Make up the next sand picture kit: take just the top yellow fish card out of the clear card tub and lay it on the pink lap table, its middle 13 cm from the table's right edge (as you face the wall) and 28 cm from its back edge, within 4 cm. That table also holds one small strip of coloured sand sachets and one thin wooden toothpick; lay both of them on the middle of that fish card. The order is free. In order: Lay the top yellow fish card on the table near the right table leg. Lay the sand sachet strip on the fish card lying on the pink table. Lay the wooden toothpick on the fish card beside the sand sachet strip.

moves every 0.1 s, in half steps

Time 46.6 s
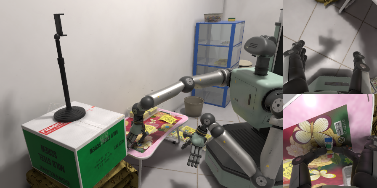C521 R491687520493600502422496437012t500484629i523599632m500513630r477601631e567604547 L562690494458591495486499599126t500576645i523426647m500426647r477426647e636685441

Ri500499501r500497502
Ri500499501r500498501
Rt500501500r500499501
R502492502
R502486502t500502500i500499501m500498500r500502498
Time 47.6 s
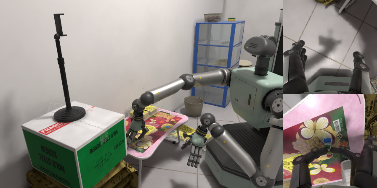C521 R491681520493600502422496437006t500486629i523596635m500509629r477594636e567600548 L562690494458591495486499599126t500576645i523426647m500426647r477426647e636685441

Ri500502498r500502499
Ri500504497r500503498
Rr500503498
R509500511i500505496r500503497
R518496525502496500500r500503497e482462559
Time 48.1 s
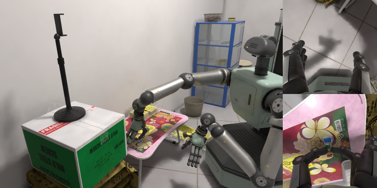C521 R492681521493600502423496437006t500486629i523598633m500509630r477597634e566599549 L562690494458591495486499599126t500576645i523426647m500426647r477426647e636685441

R529488542502494500500i500503498e477444603
R542484555500492502500e482440623
R550484563500492502500e492452626
R559486572500492500500
R561488574500492500500i500502498r500501499
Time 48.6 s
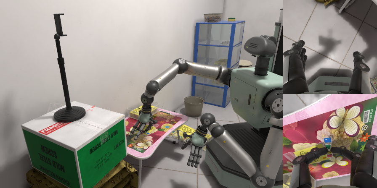C521 R502678536491600502427495432006t500486629i523599632m500509630r477599632e563584581 L562690494458591495486499599126t500576645i523426647m500426647r477426647e637685441

R561494576502494500500
R561496578502494500500
R559498576500492500500
R559498574500492500500e530490586
R557500574502494500500e535490579
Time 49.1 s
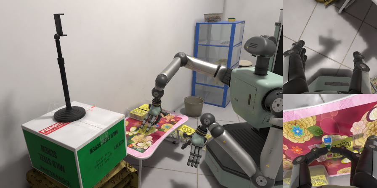C521 R518677558489599502432494427006t500486629i523598633m500509630r477600631e569580610 L562690494458591495486499599126t500576645i523426647m500426647r477426647e637685441

R559500576502494500500
R559500576502494500500
R557500574502494500500
R559506576502494500500
R553508572500494500500
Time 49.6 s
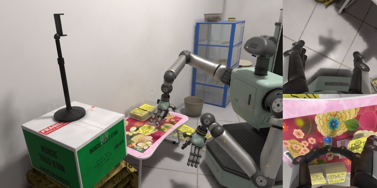C521 R536678581488599503437494423006t500486629i523598633m500509630r477600631e582581633 L562690494458591495486499599126t500576645i523426647m500426647r477426647e636685441

R548508563500492500500
R539508551502492502500
R528506536502494502500
R519502521502496500500
R507500509
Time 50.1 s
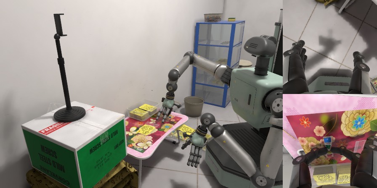C521 R543680592486599503441494419006t500486629i523598633m500509630r477600631e593586646 L562690494458591495486499599126t500576645i523426647m500426647r477426647e636685441

hold
hold
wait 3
R500496498
hold
hold
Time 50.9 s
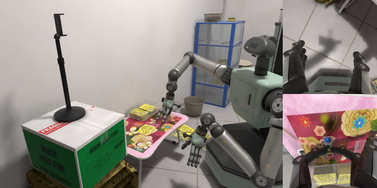C521 R543680592487599503441494419006t500486629i523598633m500509630r477600631e593586646 L562690494458591495486499599126t500576645i523426647m500426647r477426647e636685441

R500498498
hold
R500500500
R500506500
R500514502
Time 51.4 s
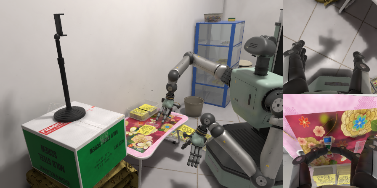C521 R543681591487599503441494419006t500486629i523598633m500509630r477600631e593586646 L562690494458591495486499599126t500576645i523426647m500426647r477426647e636685441

R500516502
R502514502
R500510500
R500508500
hold
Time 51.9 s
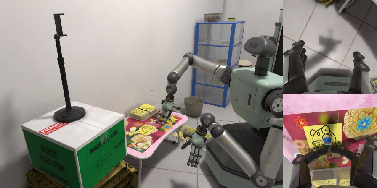C521 R543685592487599503441494419006t500486629i523598633m500509630r477600631e592588645 L562690494458591495486499599126t500576645i523426647m500426647r477426647e636685441

hold
hold
hold
hold
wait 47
Ri500504496
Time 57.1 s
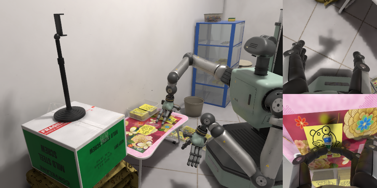C521 R543685592487599503441494419006t500486629i523598633m500509630r477600631e592588646 L562690494458591495486499599126t500576645i523426647m500426647r477426647e636685441

Rt500499500m500503500r500501500
Rt500495500i500503498m500508500r500502499
Rt500492500m500511500r500502499
Rt500492500i500504496m500510500
hold
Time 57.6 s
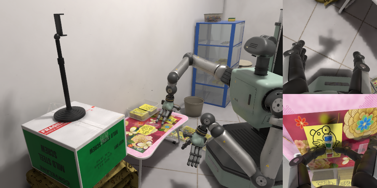C521 R543685592487599503441494419023t500479629i523601630m500520630r477602630e592588646 L562690494458591495486499599126t500576645i523426647m500426647r477426647e636685441

Rr500501499
hold
hold
R500496500
hold
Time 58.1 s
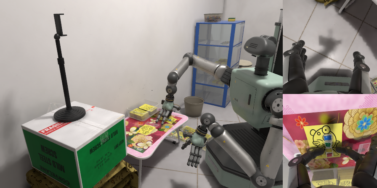C521 R543685592487599503441494419027t500477629i523602629m500522630r477601630e592588646 L562690494458591495486499599126t500576645i523426647m500426647r477426647e636685441

R500496498
R502494498
R502488500
R502480500500498500500
R512470505500486498500
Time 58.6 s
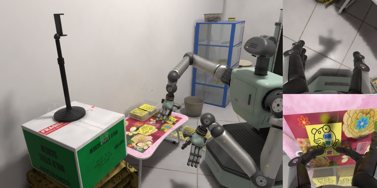C521 R543682592487599503441494419027t500477629i523602629m500522630r477601630e593587646 L562690494458591495486499599126t500576645i523426647m500426647r477426647e636685441

R525460514498472494500
R548466529499466492500
R571476541499466492500
R581494546499468492500e571526545
R579508545499466490500
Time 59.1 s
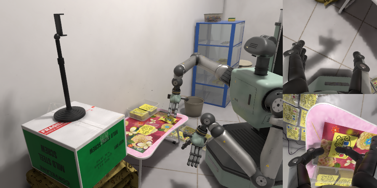C521 R560676602494600498471496405027t500477629i523602629m500522630r477601630e608591657 L562690494458591495486499599126t500576645i523426647m500426647r477426647e636685441

R564514536499466490500
R546516525499468492500
R523508512500478494500e512504505
hold
hold
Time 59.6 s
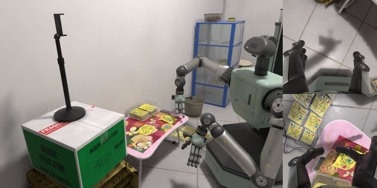C521 R568679607500600497490497401027t500477629i523602629m500522630r477601630e617596662 L562690494458591495486499599126t500576645i523426647m500426647r477426647e637685441

hold
hold
hold
hold
hold
